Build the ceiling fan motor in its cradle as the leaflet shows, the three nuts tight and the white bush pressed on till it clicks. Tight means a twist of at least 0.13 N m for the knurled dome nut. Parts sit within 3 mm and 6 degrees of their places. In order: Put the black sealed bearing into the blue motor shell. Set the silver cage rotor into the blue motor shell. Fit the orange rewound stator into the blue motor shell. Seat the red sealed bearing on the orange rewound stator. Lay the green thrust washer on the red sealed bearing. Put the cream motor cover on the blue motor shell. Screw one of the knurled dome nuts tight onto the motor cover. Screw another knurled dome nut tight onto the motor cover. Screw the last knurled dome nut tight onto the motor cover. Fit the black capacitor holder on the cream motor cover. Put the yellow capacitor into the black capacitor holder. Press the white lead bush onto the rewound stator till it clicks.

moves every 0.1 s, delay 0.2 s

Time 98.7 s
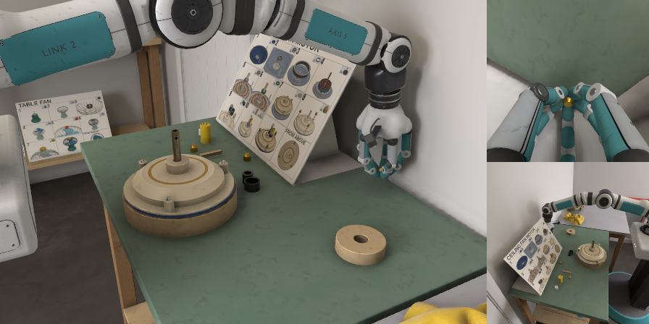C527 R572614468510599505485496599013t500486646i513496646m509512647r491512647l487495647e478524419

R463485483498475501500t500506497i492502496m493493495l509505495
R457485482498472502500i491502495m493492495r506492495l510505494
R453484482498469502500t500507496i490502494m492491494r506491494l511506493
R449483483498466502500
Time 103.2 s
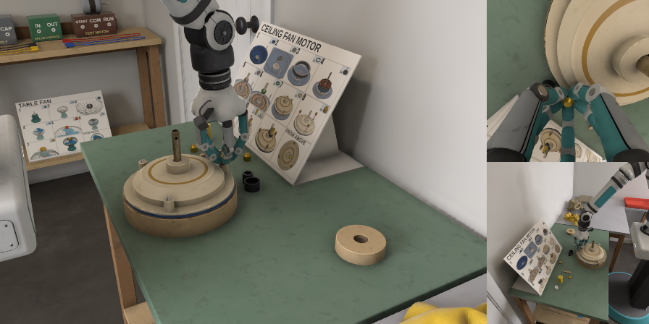C527 R489602461506600505470497595013t500486646i513496646m509512647r492512646l487496647e433466409

R499500500500546500500
R500500500500547500500
R500500499500548500500
R500500499500548500500
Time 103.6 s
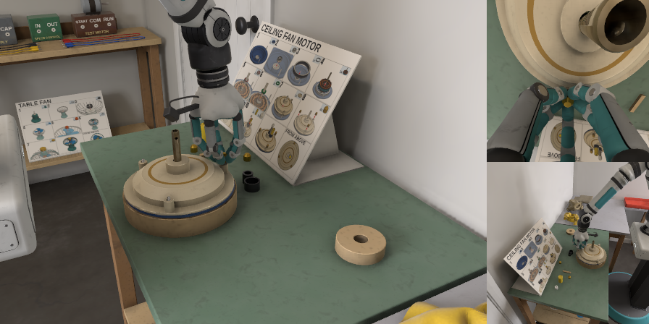C527 R489602461508600500537497593013t500486646i513496646m509512646r491512646l486496647e433467411

R500500499500550500500
R500500500500552500500
R500500500500554500500
R500499499500555500500
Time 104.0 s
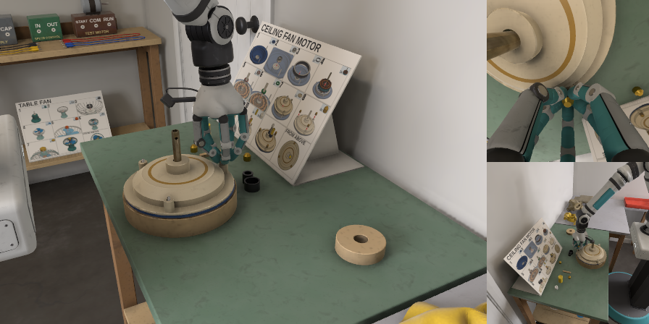C527 R489602462506600494590497544013t500486646i513496646m509512646r491512646l487496647e434468413

R500500499500555500500
R500500499500555500500
R500500499500556500500
R500500499500556500500
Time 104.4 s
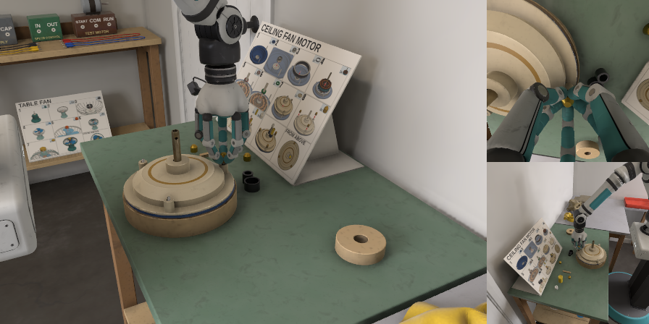C527 R489602462499600491593497464013t500486646i513496646m508512646r491512646l486496647e437470414

R500500499500555500500
R500500498500555500500
R499500498501555500500i491504494m493490493
R499500499500555500500
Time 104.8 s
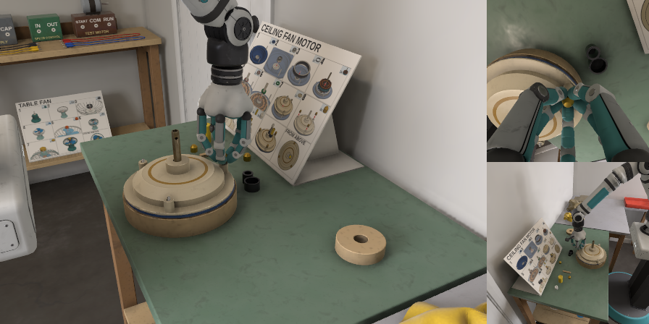C527 R489602462493600494536497407013t500486646i513496646m509512647r491512647l486496647e439471414

R499500499500555500500
R499499498500550500500
R499498499500530500500
R499497499500510500500
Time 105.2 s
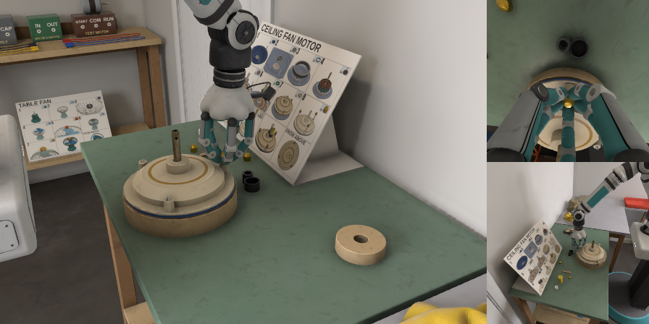C527 R489602462491600501455497411013t500487646i513496646m509512646r492512646l487496647e439470412

R499496499
R499495499
hold
hold
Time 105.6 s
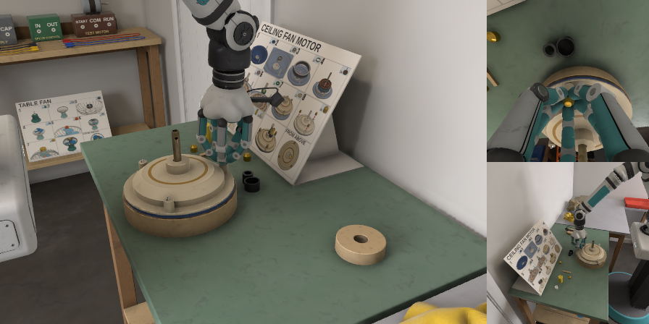C527 R489602462492600503432497426013t500486646i513496646m510512646r492512646l487496647e438469411

Rt500505497i493503496m494493496r503493497l508503496
Rt500502499i498501499m498498499r501498499l502501499
Rt500499500i501500500m500501500r500501500l499500500
hold
Ri500500499m500501499r499501499l499500499
Rt500499499i500500499m501501499
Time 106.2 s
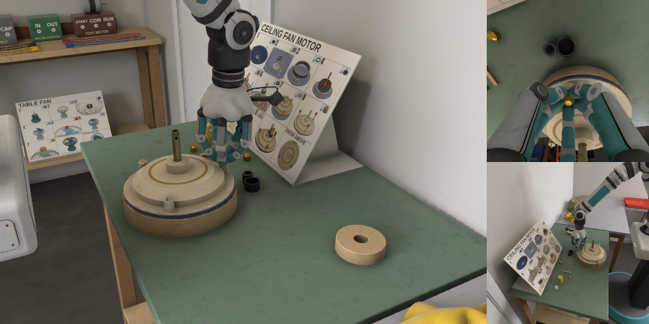C527 R489602462492600503433497426015t500485647i515495647m510513647r492513647l486495648e438469411

Rt500497499i502499499m502502499r497503500l497499500
Rt500496500i504499500m503503500l496499501
Ri503499500m502502500l497499500
Rm500501500l497499499
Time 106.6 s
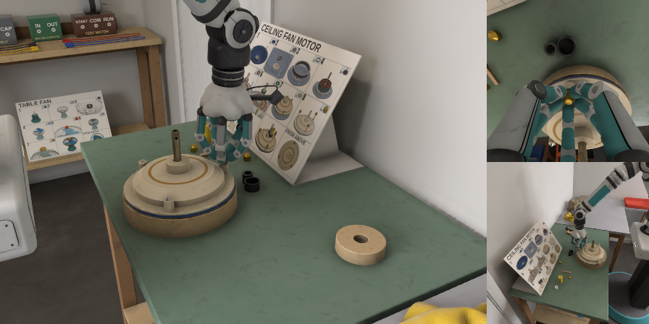C527 R489601462492600503433497426019t500483646i516495646m511514646r490514646l484495647e438469411

R500499499501495499500m499500500l498499499
R500499499502476499500
R499499499503458498500
R499499499504450498500
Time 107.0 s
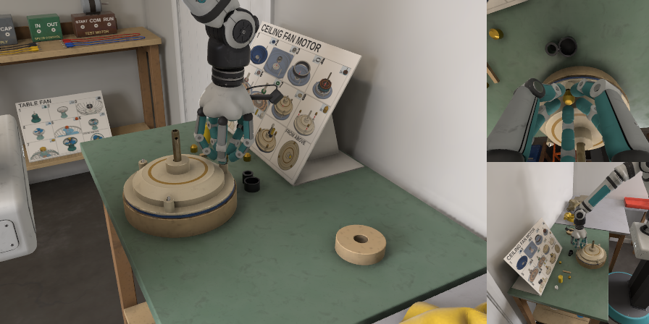C527 R489601462492600504439498421024t500480647i519494646m512516646r489516646l481494646e438469411

R499499499504449498500
R500499498504449498500
R500499498505449498500
R500499499505449499500
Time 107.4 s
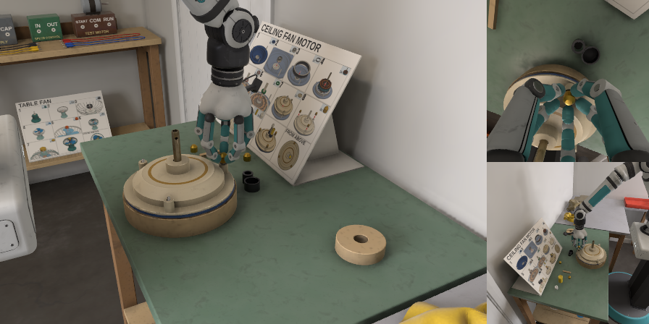C527 R489601462492600503509504400023t500480647i519494646m512516646r489516646l481494646e438469411

R500499499504448498500
R500499499504448498500
R499498499504449498500
R499499498504449498500
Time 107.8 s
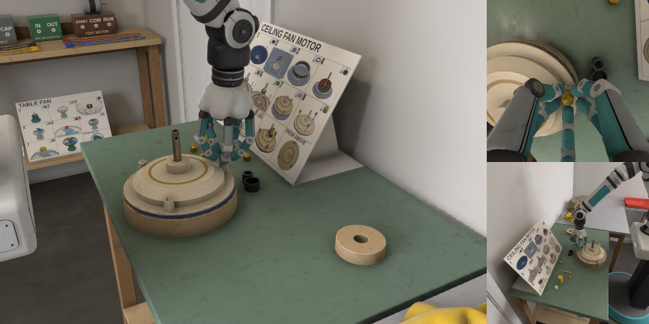C527 R489601462492600504577508436023t500480647i519494646m512516646r489516646l481493646e438469411

R499499499504449498500
R500499499504449498500
R500499499504448498500
R500500498504448499500
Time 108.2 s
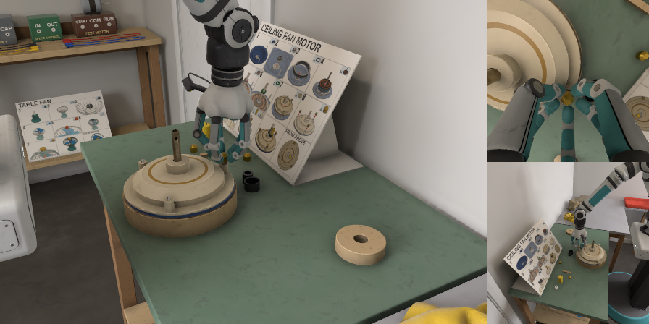C527 R489601462492600504599507508023t500480647i519494646m512516646r489516646l481493646e438469411

R500500499504449499500
R500499499504449498500
R499498499505449498500
R499499499505448498500
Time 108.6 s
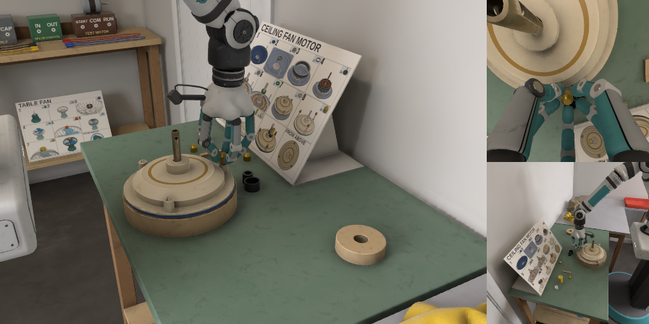C527 R489601462492600503565503576023t500480647i519494646m512516646r489516646l481493646e438469411

R500499499504448498500
R499499499504449498500
R499499499504449498500
R500499498504449498500
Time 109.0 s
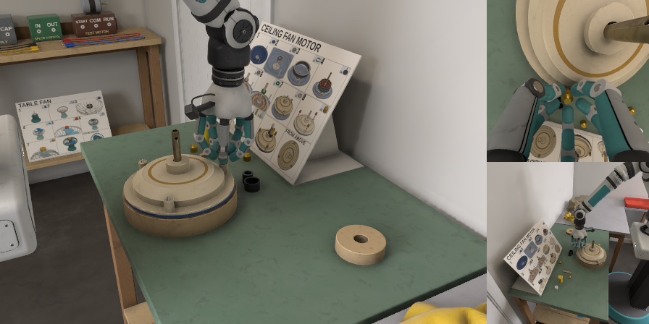C527 R489601462492600504492496600023t500480647i519494646m512516646r489516646l481493646e438469411

R500499499504449498500
R500499499505449498500
R499499499505448498500
R499499498504448498500
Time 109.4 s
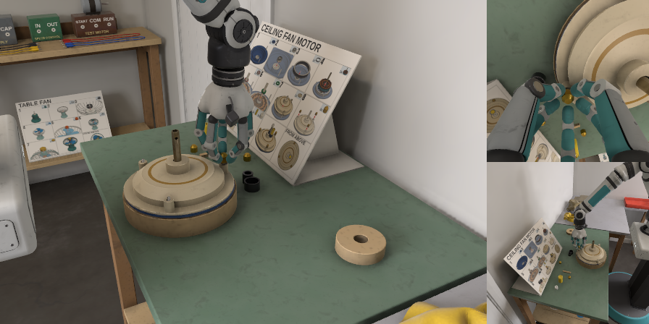C527 R489601462492600503424492565023t500480647i519494646m512516646r489516646l481493646e438469411

R500499499504449498500
R500499499504449498500
R500499498504454498500
R499499498503472499500
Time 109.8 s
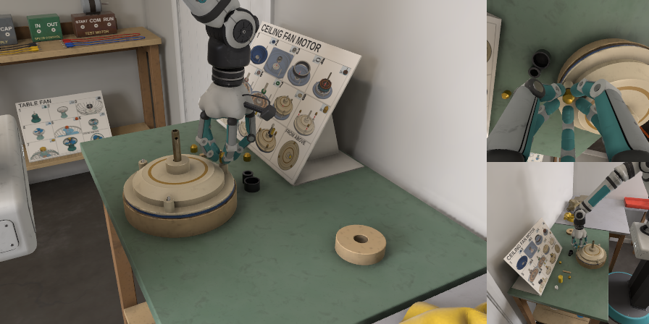C527 R489601462492600503401492492023t500480647i519494646m512516646r489516646l481493646e438469411

hold
R500499499
hold
R499499499500500499500t500502500i499500500m499499500r501498500l501501500
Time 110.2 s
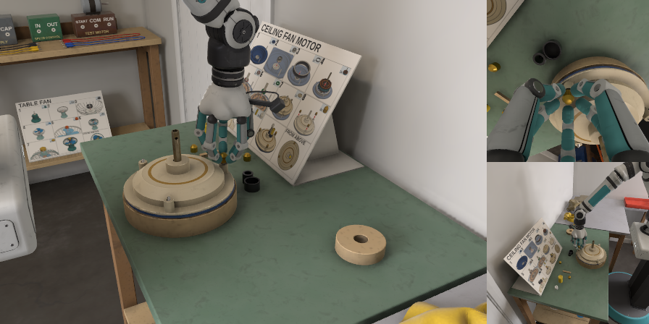C527 R489601462492600503409494459023t500480647i519494646m512516646r489516646l481493646e438469411

R499500499499500497500t500505500i496501500m497497500r502496500l504502500
R499501499498500496500t500505500
R499501499497500495500t500505500i496501500m497496500r503496500l505501500
R499501499498505495500t500505500i496501500m498496500r503496500l505501500
R499500499499525497500t500501500i496501500m501500500r501500500l505501500
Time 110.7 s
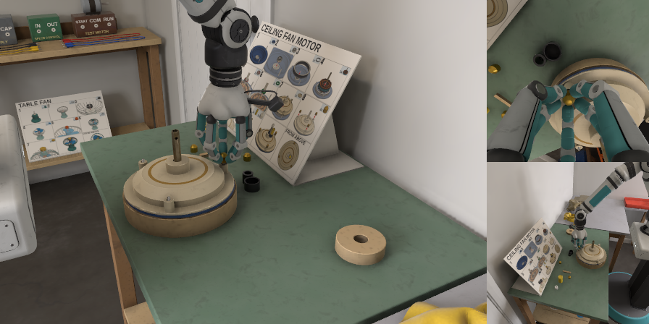C527 R489602462495600502409496459017t500484647i517495646m510514646r490513647l483495647e437469411

R499500498499544499500i501500500l505502500
R499501498500551500500t500505497i496502497m496496497r503495497l504501497
R499500499500552500500t500508496i492504495m492492495r506490495l509502494
R499499498500553500500t500510495i489504494m491490494r507489494l510503493
